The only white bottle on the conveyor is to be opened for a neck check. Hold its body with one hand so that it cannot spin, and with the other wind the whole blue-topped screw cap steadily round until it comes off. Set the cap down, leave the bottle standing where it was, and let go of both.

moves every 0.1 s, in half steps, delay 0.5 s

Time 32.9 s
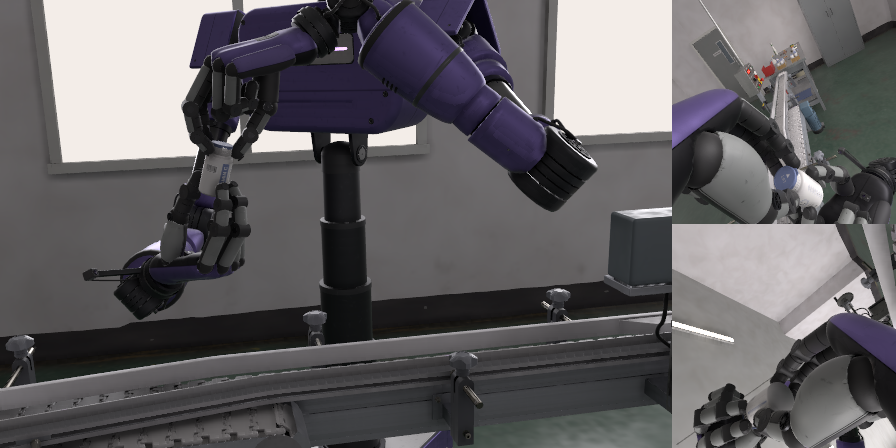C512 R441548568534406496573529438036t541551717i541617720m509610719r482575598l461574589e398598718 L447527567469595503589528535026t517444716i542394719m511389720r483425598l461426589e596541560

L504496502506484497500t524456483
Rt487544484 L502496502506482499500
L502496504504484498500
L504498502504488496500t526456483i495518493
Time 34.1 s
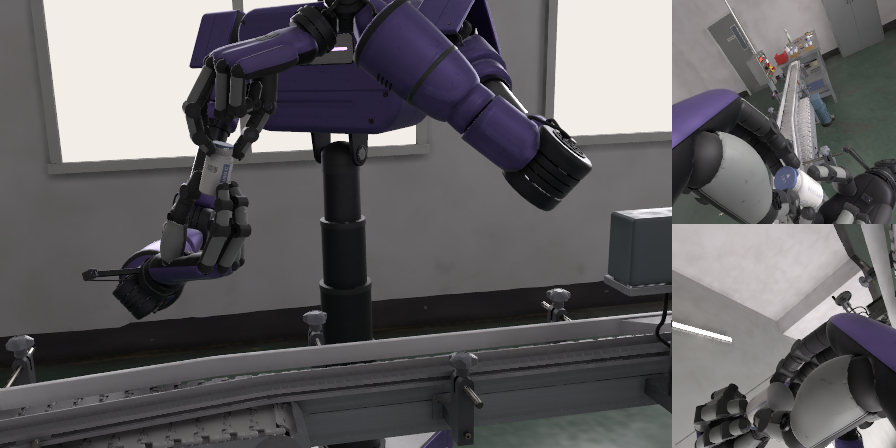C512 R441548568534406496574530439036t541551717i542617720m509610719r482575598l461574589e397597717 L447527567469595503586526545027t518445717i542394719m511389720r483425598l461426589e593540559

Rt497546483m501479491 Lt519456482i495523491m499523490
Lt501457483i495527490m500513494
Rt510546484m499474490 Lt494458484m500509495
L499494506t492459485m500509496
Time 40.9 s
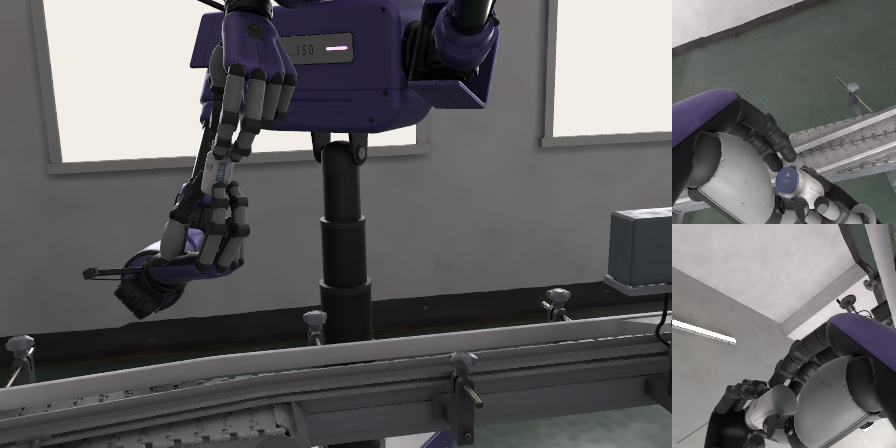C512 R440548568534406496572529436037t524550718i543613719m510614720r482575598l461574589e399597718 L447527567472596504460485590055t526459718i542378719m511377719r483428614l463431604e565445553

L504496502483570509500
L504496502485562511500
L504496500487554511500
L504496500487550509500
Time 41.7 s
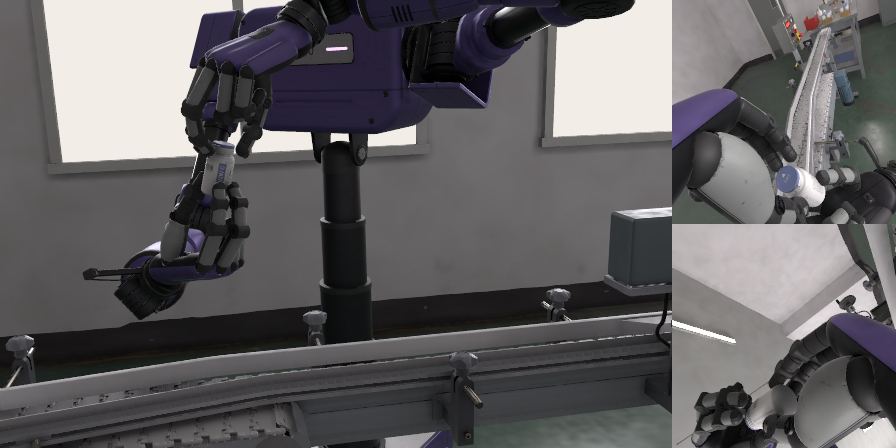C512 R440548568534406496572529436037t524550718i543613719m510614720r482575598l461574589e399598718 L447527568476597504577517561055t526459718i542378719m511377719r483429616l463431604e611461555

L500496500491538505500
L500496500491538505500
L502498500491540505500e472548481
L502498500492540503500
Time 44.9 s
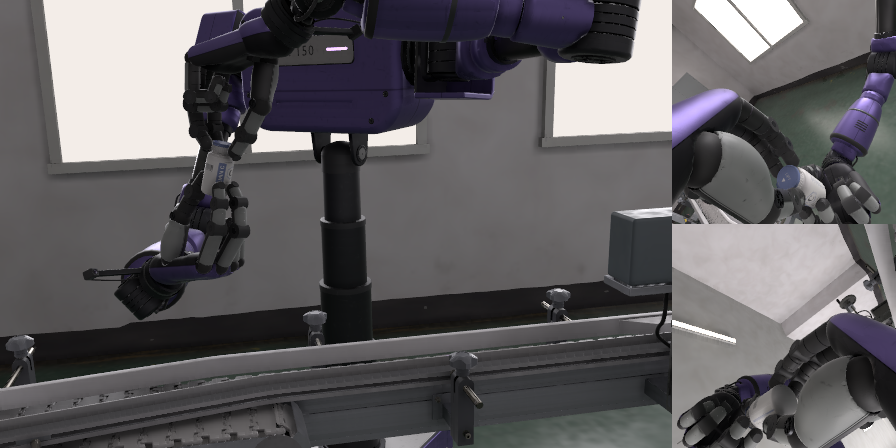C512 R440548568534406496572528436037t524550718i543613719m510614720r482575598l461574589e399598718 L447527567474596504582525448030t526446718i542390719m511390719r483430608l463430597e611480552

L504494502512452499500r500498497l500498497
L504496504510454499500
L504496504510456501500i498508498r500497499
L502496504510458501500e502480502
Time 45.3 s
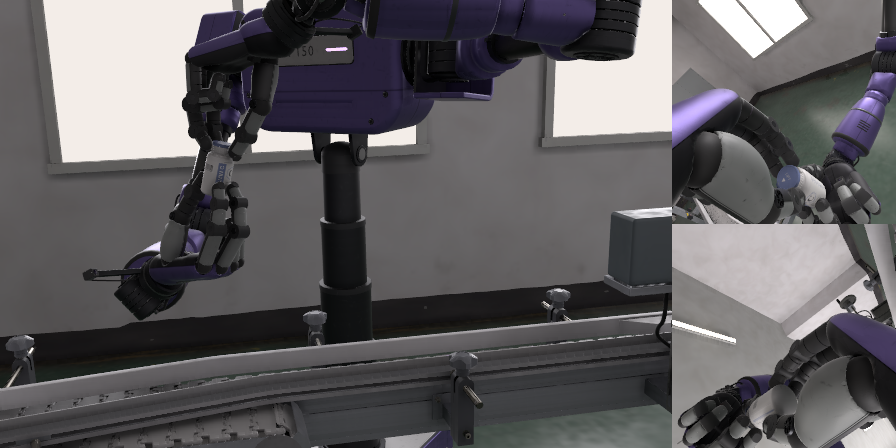C512 R440548568534406496572528436037t524550718i543613719m510614720r482575598l461574589e399598718 L447527567474596504583525450030t526446718i542390719m511390719r483429603l462429593e612479552

L504496504508458499500
L503496506508460499500
L501500506508460499500
L502498504510456497500
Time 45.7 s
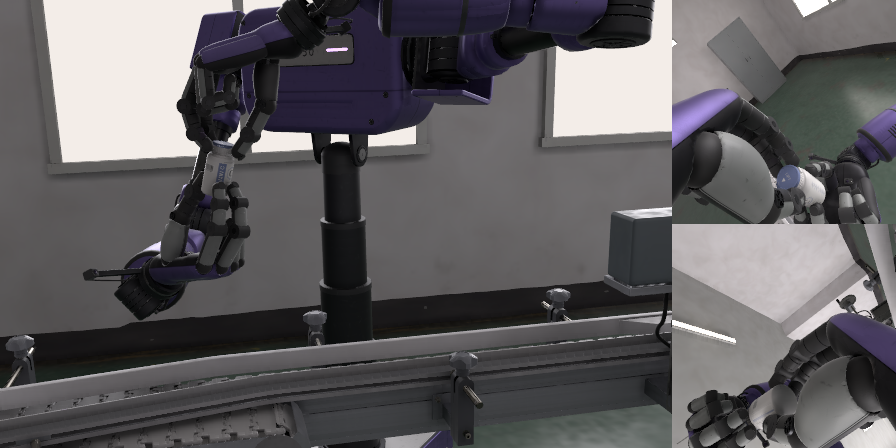C512 R440548568534406496572528436037t524550718i543613719m510614720r482575598l461574589e399598718 L447527567475597505596526489030t526446718i542390719m511390719r483427599l462427589e619474556

L502498504510452497500
L499496506510452495500
L499496506512450495500
L500496504515444493500
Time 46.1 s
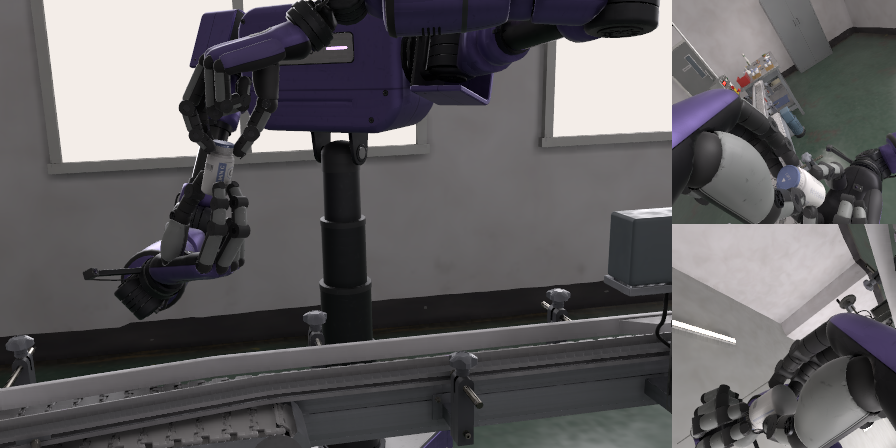C512 R440548568534406496572529437037t524550718i543613719m510614720r482575598l461574589e399597718 L447526567473596505595525519030t526446718i541389719m511390719r483425598l462427589e622470558

L500498504515438491500
L498498504517432491500e378456475
L497498506519428490500
L497496506521424488500e351450485
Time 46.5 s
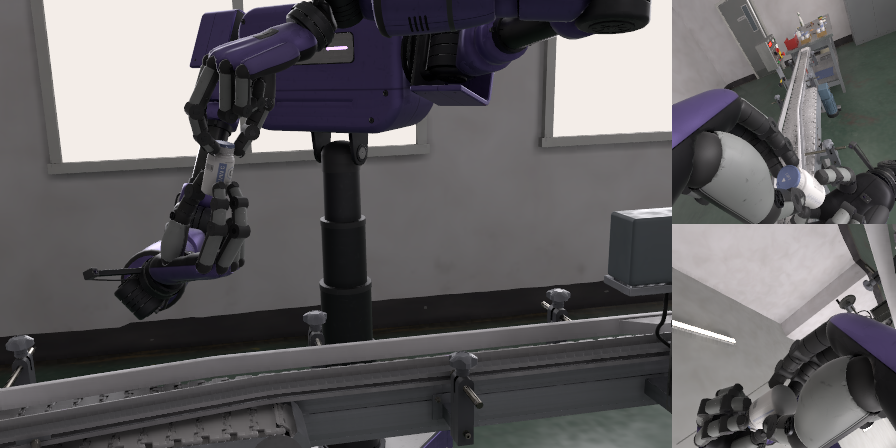C512 R440548568534406496572529436037t524550718i543613719m510614720r482575598l461574589e399597718 L448526567472596505579520558030t526446718i541389719m511390719r483425598l462427589e618468556

L498496504521420488500
L497496506521420488500e352462499
L497496506523420486500e363466506
L497496506523422488500e379440523
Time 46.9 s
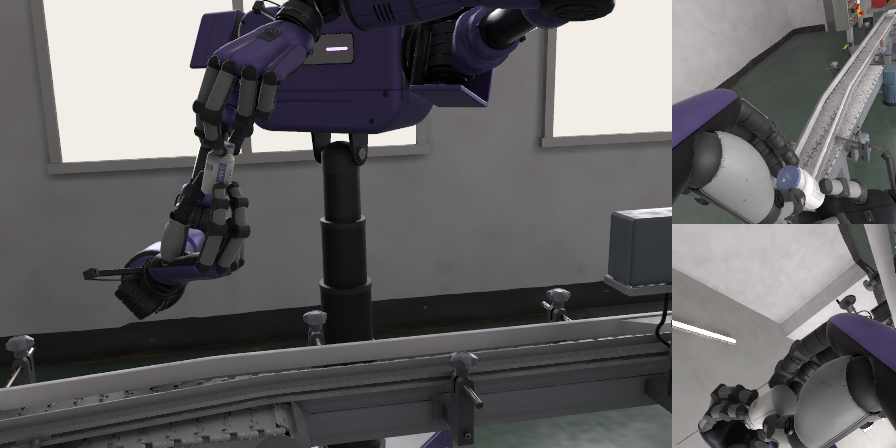C512 R440548568534406496572529436037t525550718i543613719m510614720r482575598l461574589e399598718 L448527567470595505540508591030t526446718i541389719m511390719r483425598l462427589e602462552

L497496506523424488500e400408541
L497494506519434490500e419406547
L498492504515448493500e438428541
L502494502509472495500e460466523
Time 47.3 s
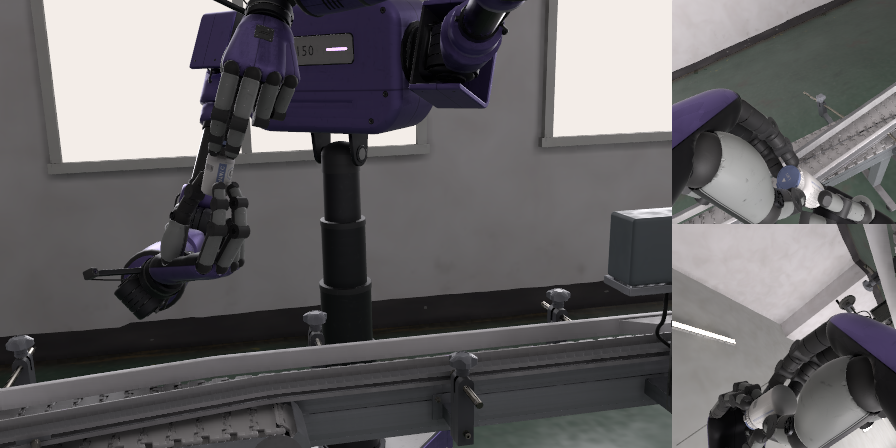C512 R440548568534406496572529436037t524550718i543613719m510614720r482575598l461574589e398598718 L447526568470595504480489597030t526446718i541389719m511390719r483425598l462427589e576452551

hold
hold
L502496502500502500500
hold
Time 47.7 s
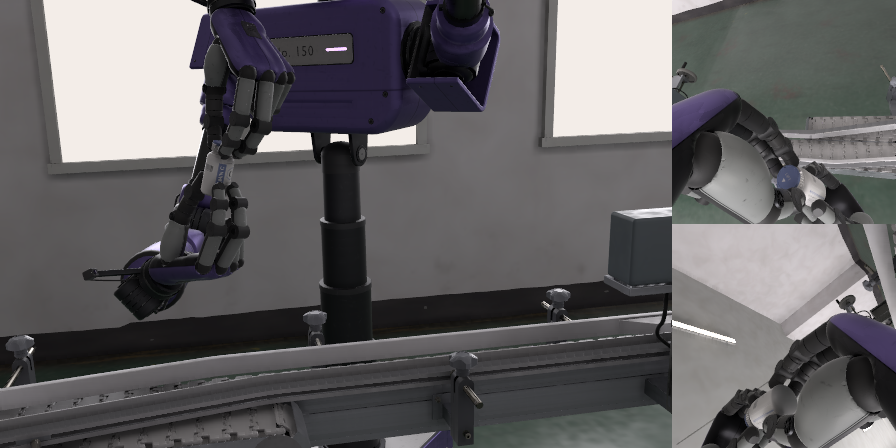C512 R440548568534406496572529436037t524550718i543613719m510614720r482575598l461574589e398598718 L447526568472596504431477569030t526446718i541389719m511390719r483425598l462427589e558434559

hold
hold
hold
hold
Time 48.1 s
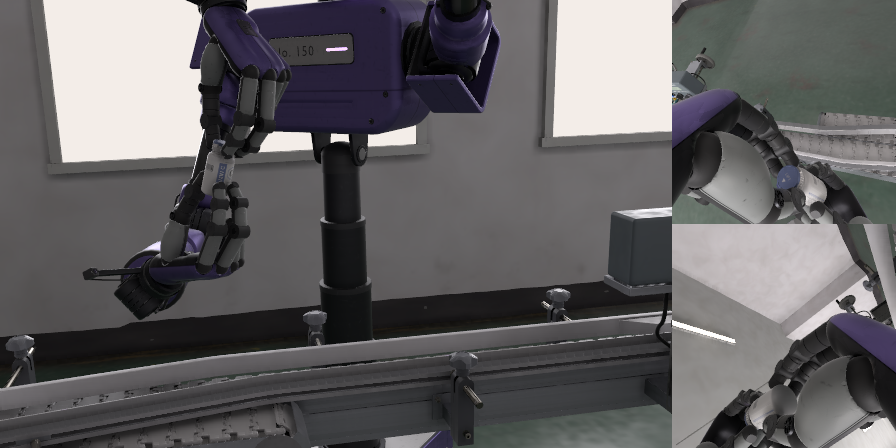C512 R440548568534406496572529437037t524550718i543613719m510614720r482575598l461574589e398598718 L447526568474596504425477562030t526446718i541389719m511390719r483425598l462427589e554428562

Lt501485496i499507498r499499499
Lt500493498i500503499m500503499
Lt500501500i500499500m500499500r500501500l500500501
Lt500502500i500498500m500498500r501500500l500500501
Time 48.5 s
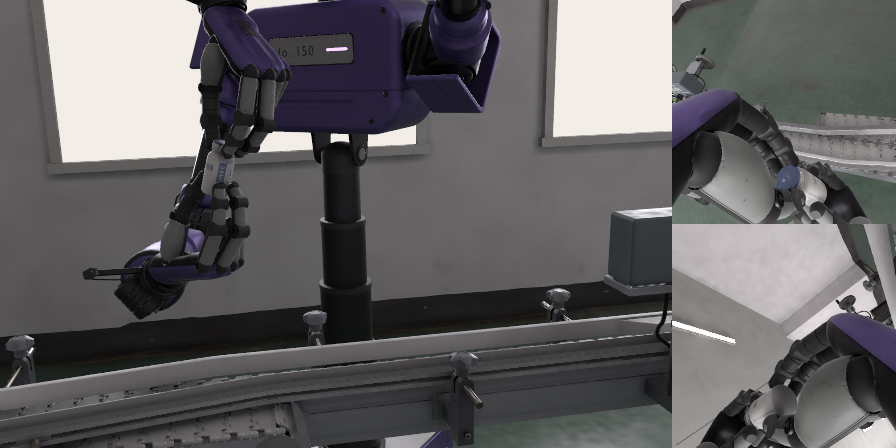C512 R440548568534406496572529436037t524550718i543613719m510614720r482575598l461574589e398598718 L447526568474596504425477563030t527446718i541389719m511390719r483425598l462427589e554428562

Lt500503500i500497500m500497500l501500500
Lt500503500i500496500m500496500l501500500
Lt500509500i500491500m500491500r500503504l500501503
Lt500509500m500491500r499502507l502505506
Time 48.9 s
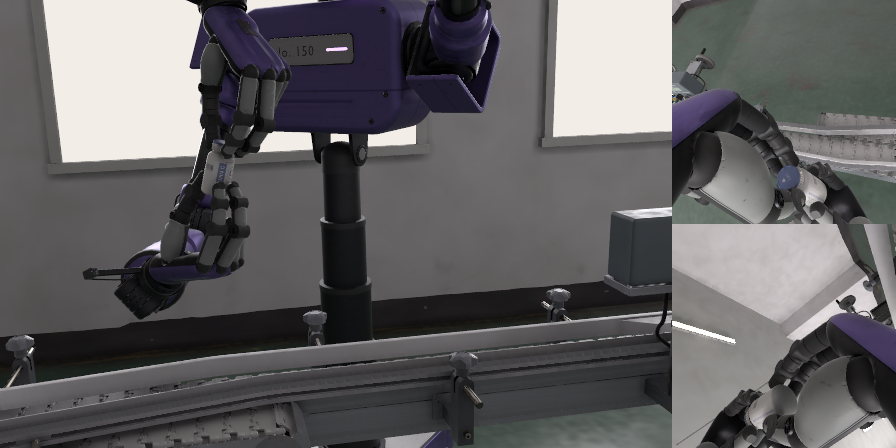C512 R440548568534406496572529436037t524550718i543613719m510614720r482575598l461574589e398598718 L447526568474596504425477563031t526447718i542389719m511390719r482425598l461427589e554428562

Lt500506500r499502506l501502507
Lr499502511l502504506
Ll501503505
L502498504496518502500r500501508l501502505e498496502
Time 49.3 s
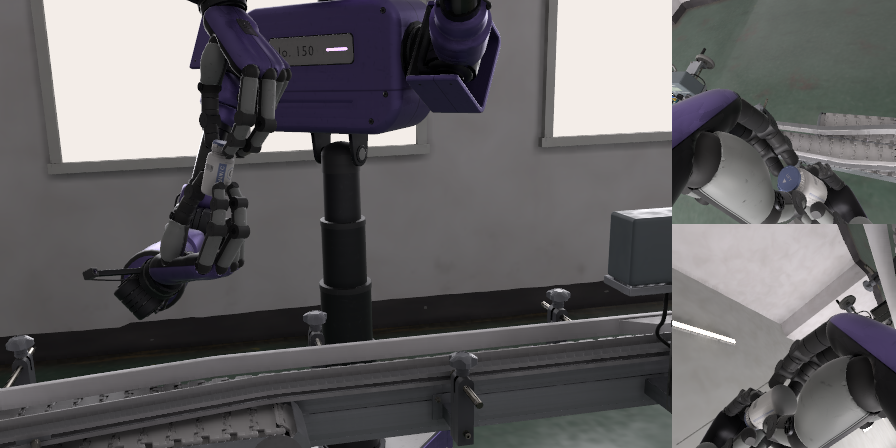C512 R440548568534406496572529436037t524550718i543613719m510614720r482575598l461574589e398598718 L447526568474596504425477563039t526451718i542385719m511386719r483425598l461427589e554428562

L502498504488542503500
L504496502482568504500l501499502e545506492
L506498503476588504500l501499502
L504498502471596505500l500499502e596532478
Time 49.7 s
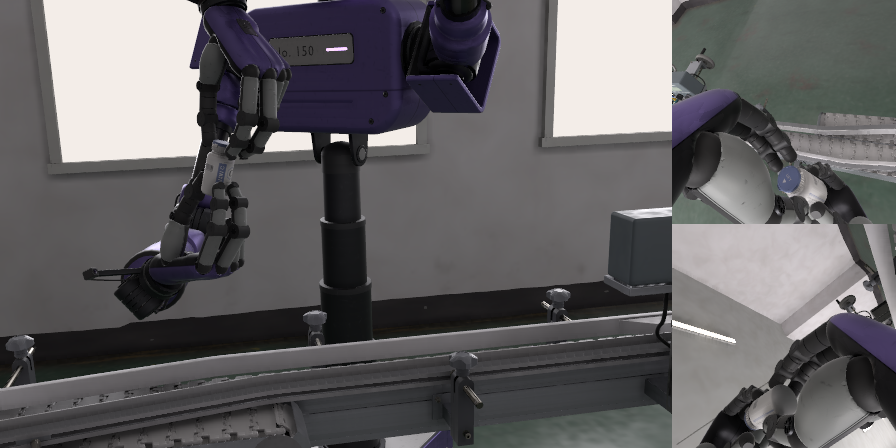C512 R440548568534406496572529436037t524550718i543613719m510614720r482575598l461574589e399598718 L447526568474596504426477563054t526459718i542378719m511378719r483430610l463432598e555428562

L504496504471596507500
L504494504475590508500e620560481
L506496505477584506500
L506496503479578508500e613574490
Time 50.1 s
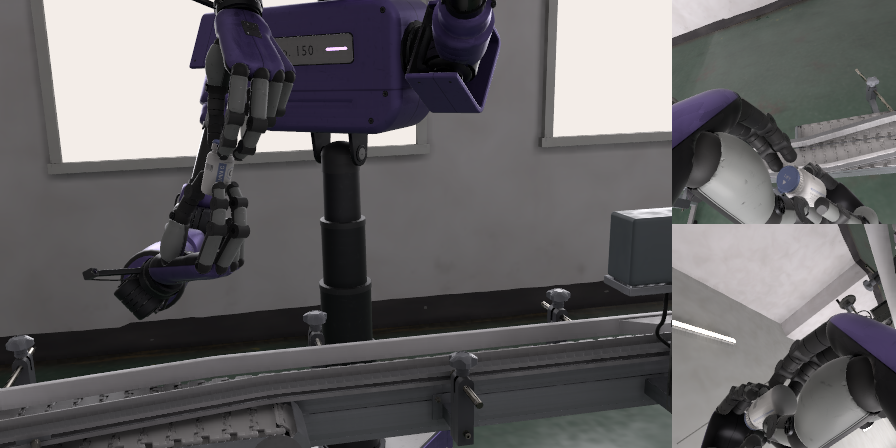C512 R440548568534406496572529436037t524550718i543613719m510614720r482575598l461574589e399598718 L447526568474597505456484588054t526459718i542378719m511378719r483430615l463432602e561426563

L504496502483570509500
L504496502485564511500
L504496502485560511500e572562500
L504496500487550509500
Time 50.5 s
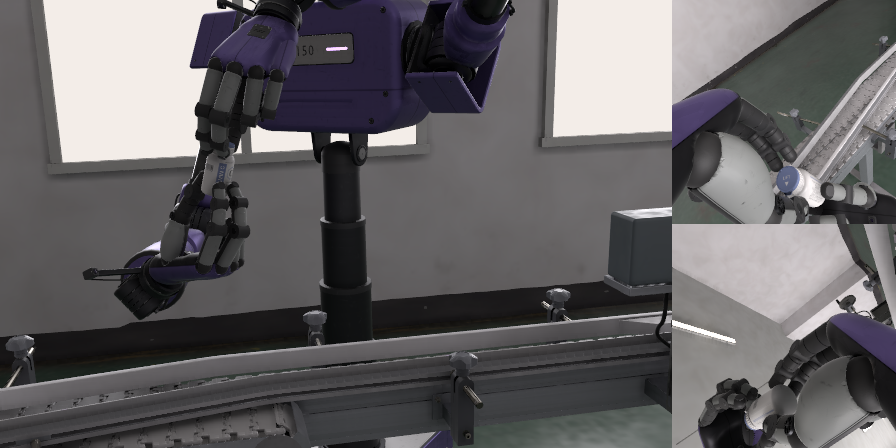C512 R440548568534406496572529436037t524550718i543613719m510614720r482575598l461574589e398598718 L447526568476597504528503596054t526459718i542378719m511378719r483430615l462432604e586432559

L504494500491542509500
L502496500491540507500
L502498500491540507500e510522497
L502496500491538507500
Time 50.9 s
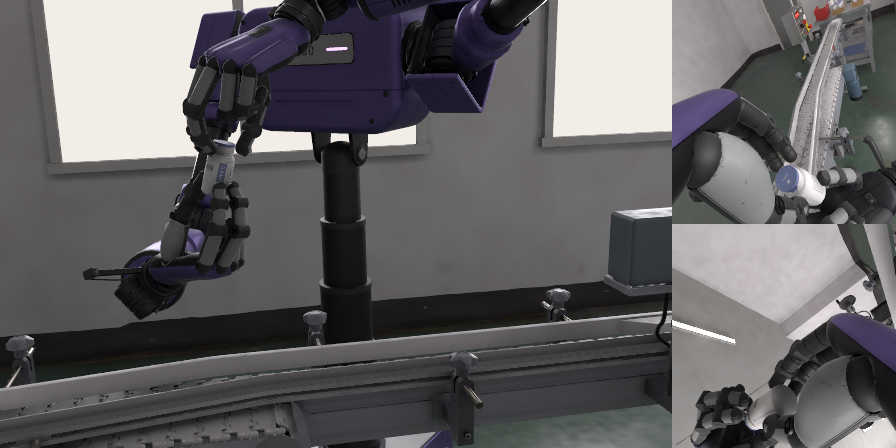C512 R440548568534406496572529436037t524550718i543613719m510614720r482575598l461574589e398598718 L447526568478597503570514570054t526459718i542378719m511378719r483430615l462432604e608444559

L502496500491536505500
L502496500491536505500e487540483
L500496500491536505500e482562474
L502498500494536503500
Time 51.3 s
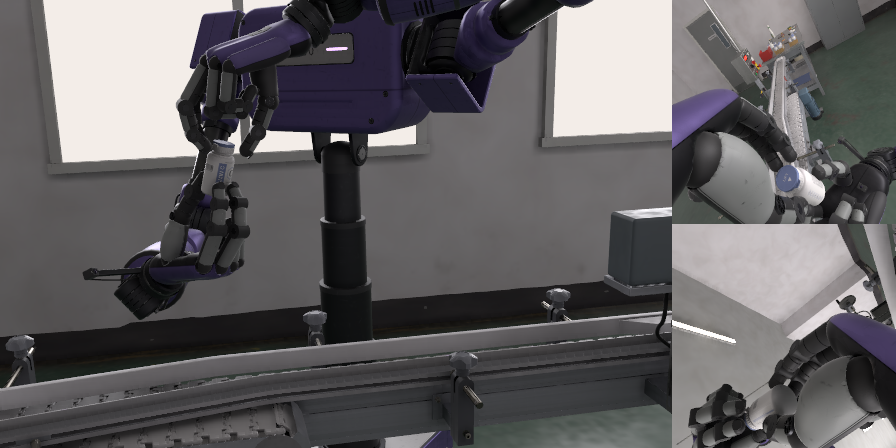C512 R440548568534406496572529436037t524550718i543613719m510614720r482575598l461574589e399598718 L448526568477597503590520538054t526459718i542378719m511378719r483430615l462432604e618451561

L502500502494538503500
L500498502492542503500
L500498502490544501500
L500498502492544501500
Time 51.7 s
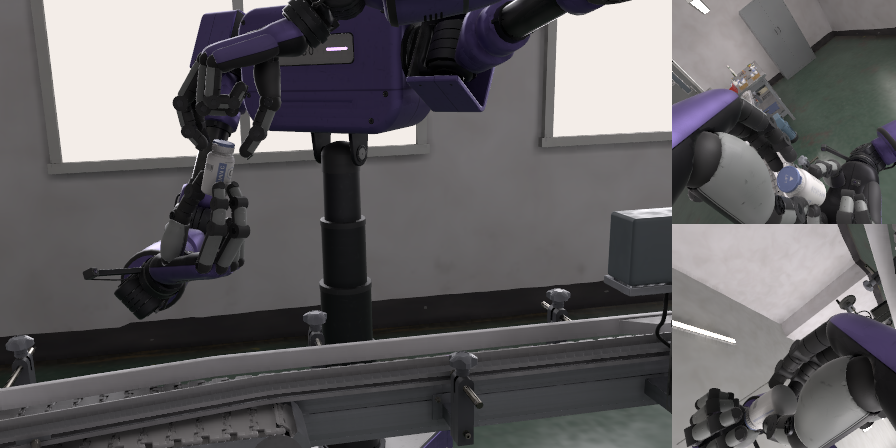C512 R440548568534406496572529436037t524550718i543613719m510614720r482575598l461574589e399598718 L447526567475597502597525503054t526459718i542378719m511378719r483430615l462432604e621455561

L500500504492544501500
L500500504490550501500
L500498504490548499500e416522470
L498500502494528497500
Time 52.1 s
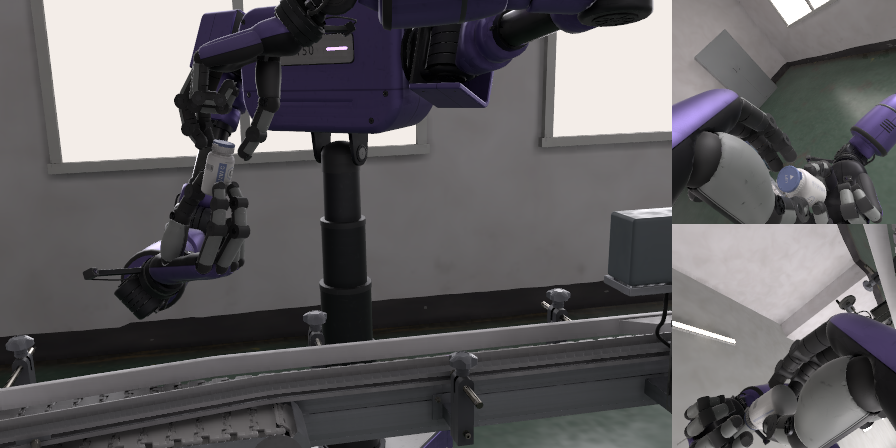C512 R440548568534406496572529436037t524550718i543613719m510614720r482575598l461574589e399598718 L447526567475597502592525470054t526459718i542378719m511378719r483430615l462432604e618465557

L498498504
hold
hold
Lt500494500i500504500m500504500
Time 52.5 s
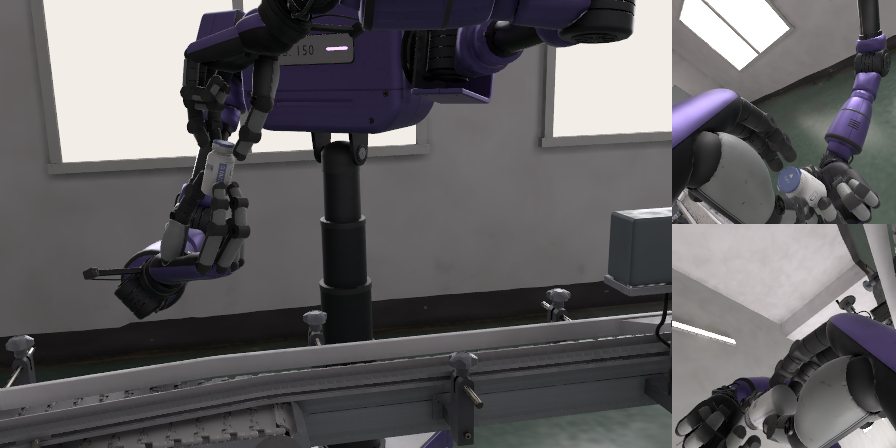C512 R440548568534406496572529436037t524550718i543613719m510614720r482575598l461574589e399598718 L448526567473596503574522436054t526459718i542378719m511378719r483430615l462432604e610472553

hold
L502498502t500495500i500504500m500504500
Lt500495500i500504500m500504500
Li500504500m500504500
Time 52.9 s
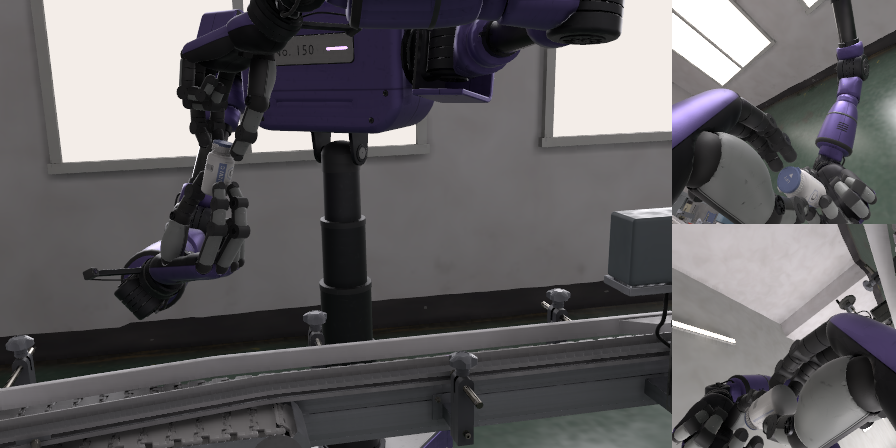C512 R441548568534406496572529436037t524550718i543613719m510614720r482575598l461574589e399597718 L447526567475597503569520431054t526459718i542378719m511378719r483430615l462432604e605472551

Lt500495500i500504500m500504500
Lt500495500i500504500m500504500
Lt500500499i500504500m500504500
Li500505500m500504500
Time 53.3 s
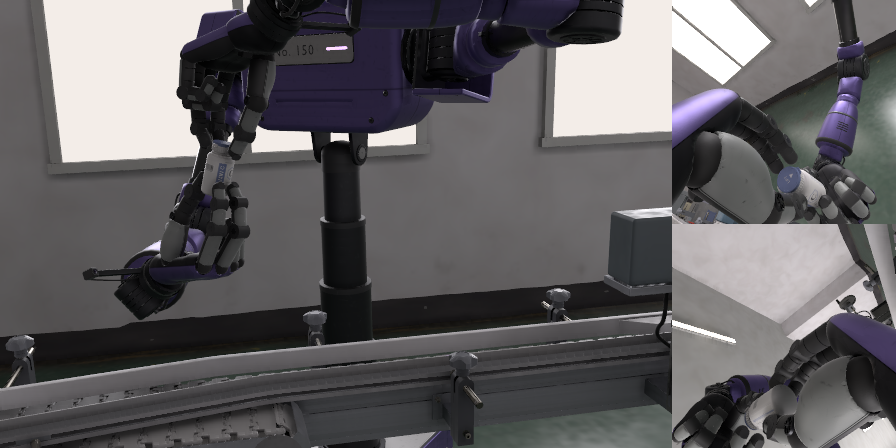C512 R440548568534406496572529436037t524550718i543613719m510614720r482575598l461574589e399597718 L447526567475597503569520431045t526453718i542382719m511382719r483430615l462432604e605472551

Lt500501500i500505500m500504500
Lt500501500i499500500m500504500
Lt500496499i499501499m500500499r500500499
Lt501489498i499503499m500502499r500499495l501499496
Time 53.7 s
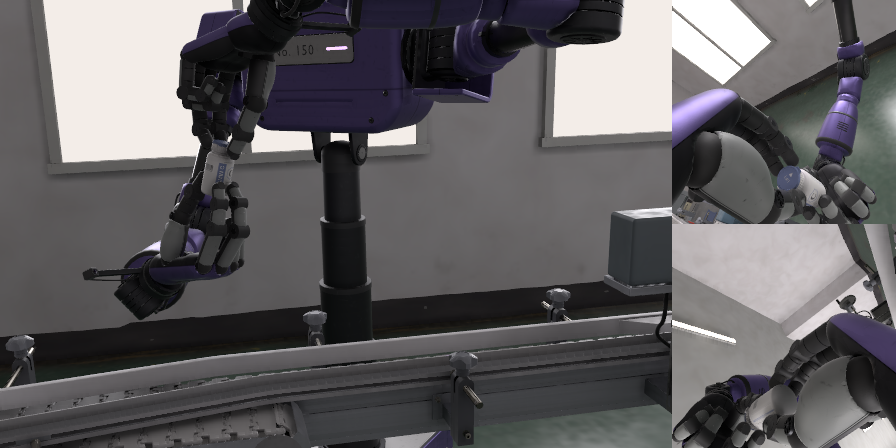C512 R440548568534406496572529436037t524550718i543613719m510614720r482575598l461574589e399597718 L447526567475597503569520431034t527448718i542388719m511388719r483430615l462432604e605472551

Lt501487497i499506498m500504498r500500495
Lt501491498i500505499m500504499r500500495l502499496
Lt501491498i499506499m500505499r500500495l501499496
Lt501490498r500499495l501499496
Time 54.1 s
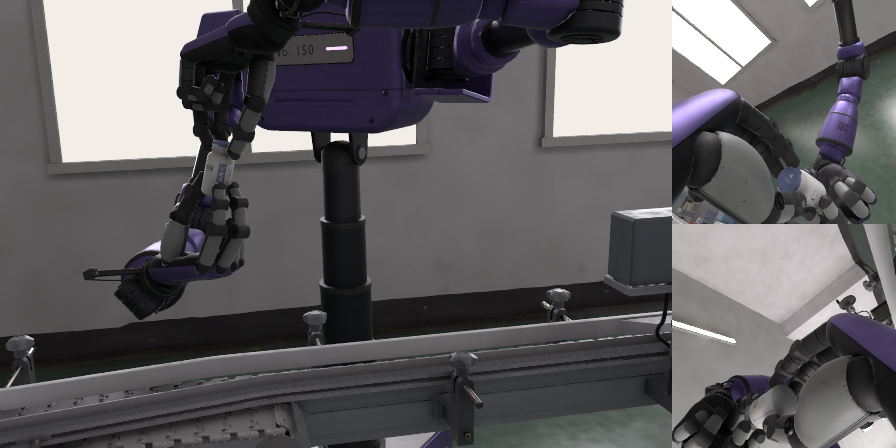C512 R440548568534406496572529436037t524550718i543613719m510614720r482575598l461574589e399597718 L447526567475597503569520431033t526451718i541390719m511391719r483430615l462432604e605472551

Lm499505498r500499495l500499496
Lr500499495l500499496
L502498502502494500500r499499495l500499496
L502498502506476501500t501489497r499499495l500499496
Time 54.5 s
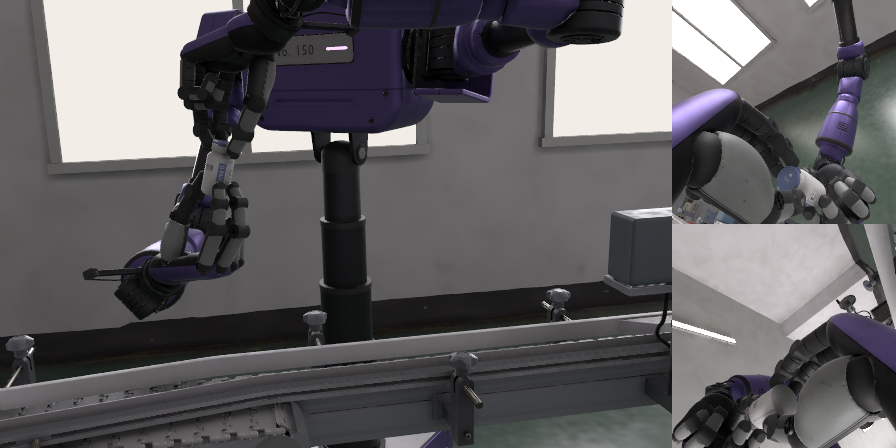C512 R440548568534406496572529436037t524550718i543613719m510614720r482575598l461574589e399597718 L447526567475597503569520431031t526448717i541391719m511390719r483430610l463431600e605472551

L502498502510460499500r499498496l500499497e521490508
L504496504512452499500t501487497i499507498m500505498l500499498
L504496504512450501500t501486497m500506498r500497498
L504496502510450501500l500499499
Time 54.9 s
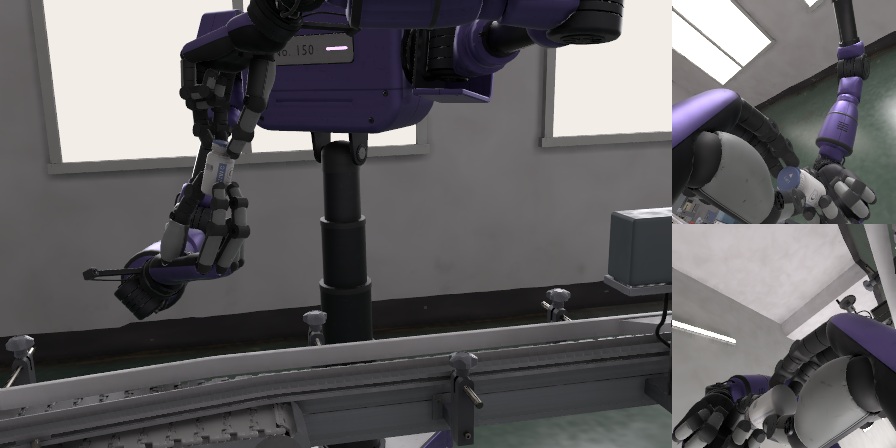C512 R440548568534406496572529436037t524550718i543613719m510614720r482575598l461574589e399597718 L447526567475597503570521431030t526448717i541391720m511391719r483429603l463429593e605472551

L504496502510456501500e515470511
L502496504508460501500r499499499
L502498504506460501500
L502498504506460501500
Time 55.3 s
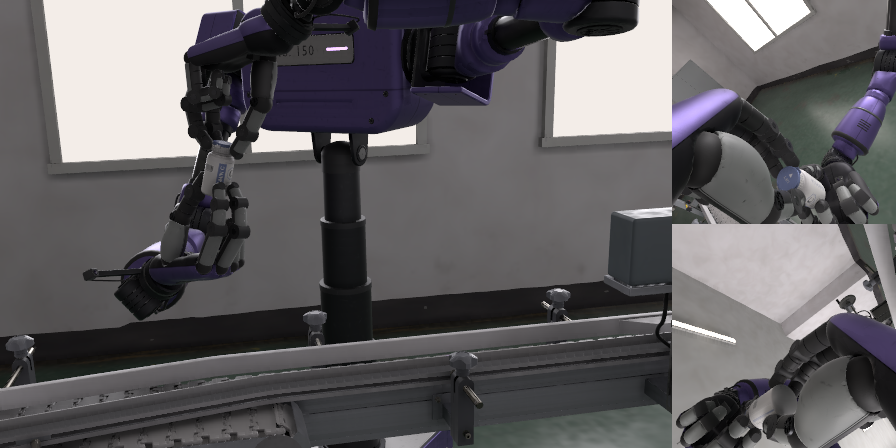C512 R440548568534406496572528436037t524550718i543613719m510614720r482575598l461574589e399598718 L447526567476597504588523458030t526448717i541391719m511391719r482427599l462427590e612469554

L504498504508462501500
L504496502508464499500e478488494
L502498502506462497500
L500498504506460497500
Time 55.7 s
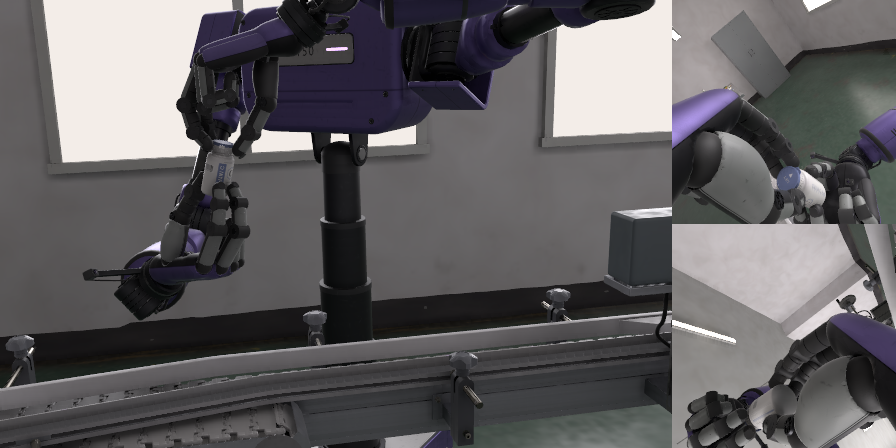C512 R440548568534406496572529436037t525550718i543613719m510614720r482575598l461574589e399598718 L447526567475597505597525492030t526447717i541391719m511391719r482425598l461426589e619462558

L500498504508458497500
L500498504510456497500
L500498502510452497500
L500498502512444495500
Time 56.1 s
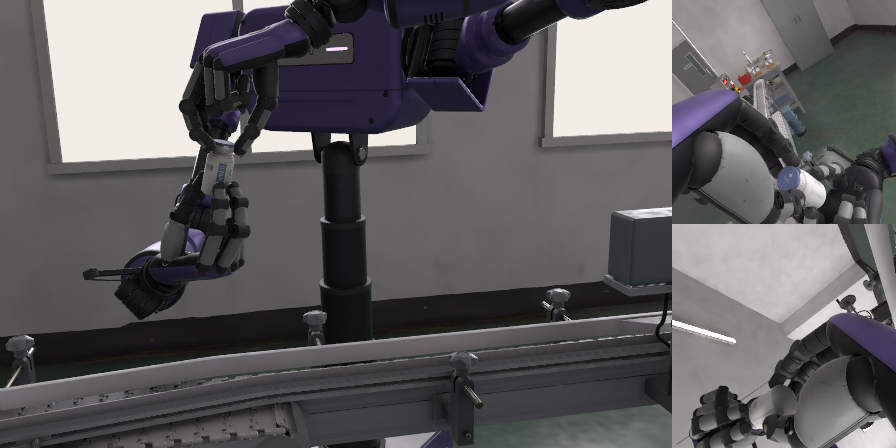C512 R440548568534406496572529436037t525550718i543613719m510614720r482575598l461574589e399598718 L447526567474597505594524523030t526447717i541391719m511391719r482425598l461426589e622457560

L500498504515438493500e401454481
L498498504515434493500
L498498502517430491500e369440488
L500498502519426490500
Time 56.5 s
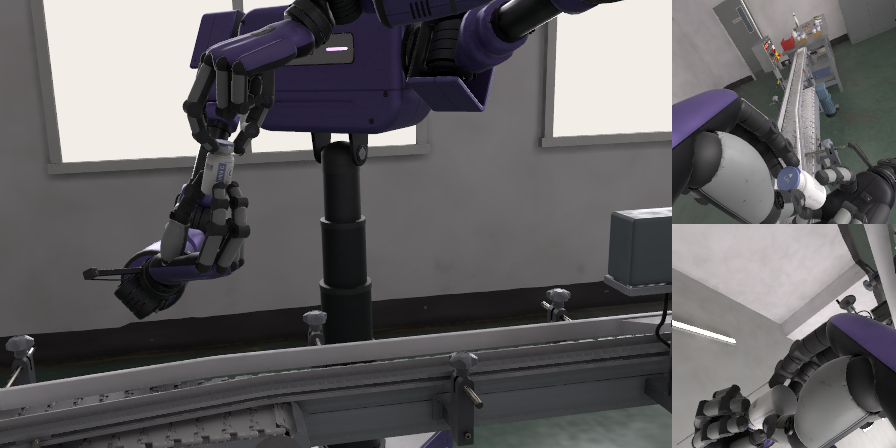C512 R440548568534406496572529436037t525550718i543613719m510614720r482575598l461574589e399598718 L447526567474596504583520552030t526447717i541391719m511391719r482425598l461426589e618454559

L500496502519426490500e355448501
L500498504519426488500
L498496504519428488500
L498498502515438489500e387480508
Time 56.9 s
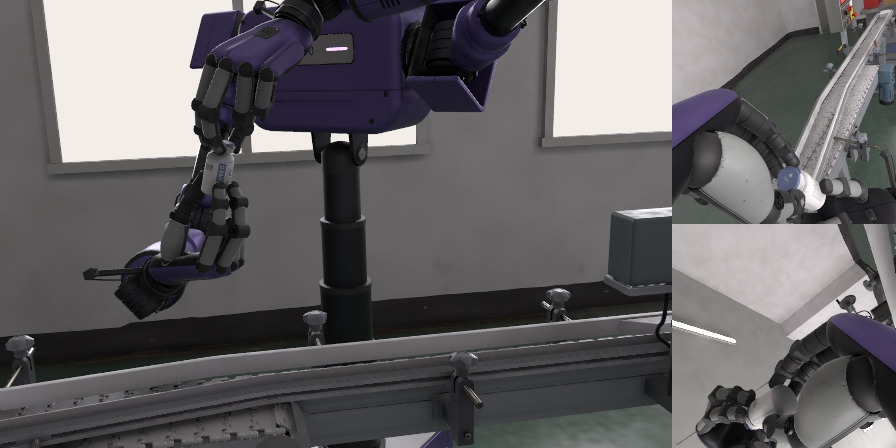C512 R440548568534406496572529436037t525550718i543613719m510614720r482575598l461574589e399598718 L447526567471596504544509589030t526447717i541391719m511391719r482425598l461426589e603447557

L500500502511452491500
L502498504507474495500
L502498504502492496500
hold
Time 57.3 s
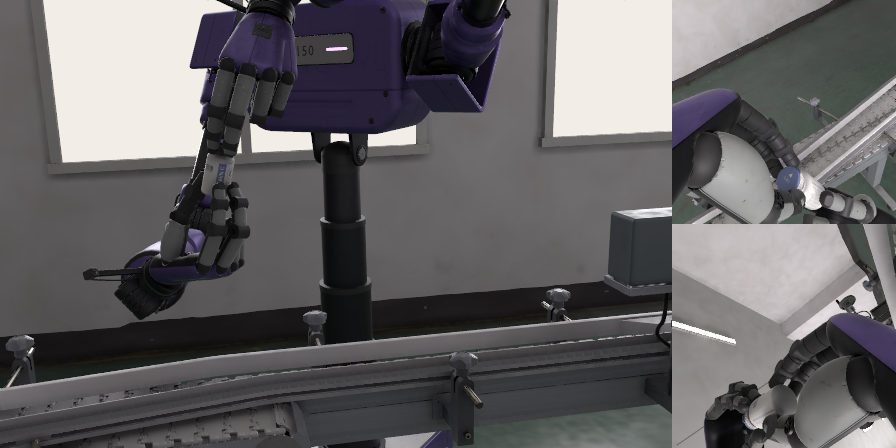C512 R440548568534406496572529436037t525550718i543613719m510614720r482575598l461574589e399598718 L447526567471596504495494600030t526447717i541391719m511391719r482425598l461426589e580435557

hold
hold
L502498502
L502498502500498500500t502484495i499508497m500507497
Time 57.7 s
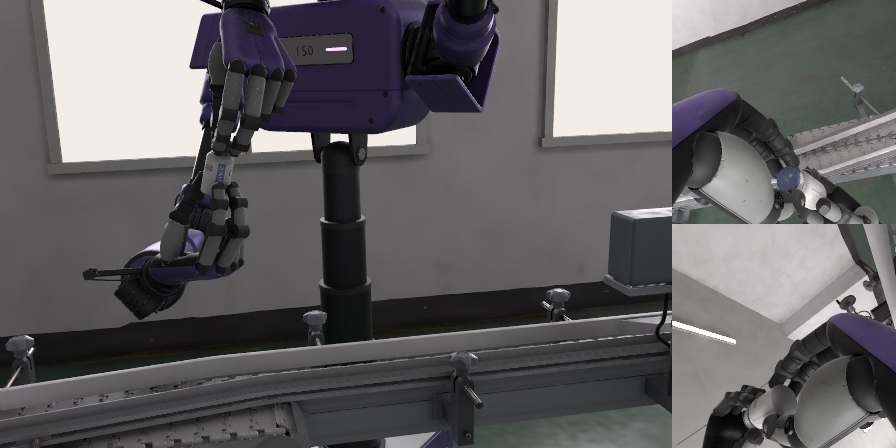C512 R440548568534406496572529436037t525550718i543613719m510614720r482575598l461574589e399598718 L447525567473596503458485589030t526447717i541391719m511391719r482425598l461426589e565431560

L502496502504486500500t502481495i499510497m500508497
L504492502506472499500t502479495i499511497m500510497
L504490502508466497500t502479495
L504488502510464497500e457488510
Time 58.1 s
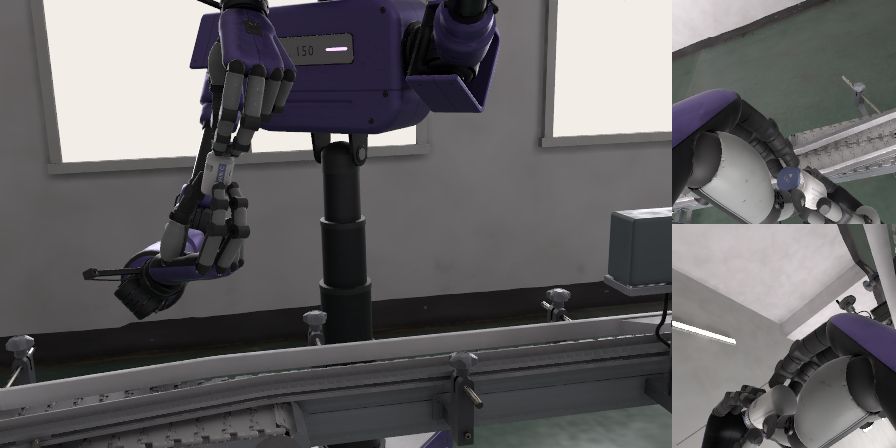C512 R440548568534406496572529436037t525550718i543613719m510614720r482575598l461574589e399598718 L447526567475597503458486589030t526447717i541391719m511391719r482425598l461426589e564431560

L504488502510466499500e462464525
L504484504508470499500e465454531
L504486504506478499500e468470523
L502490502502490498500e475492510
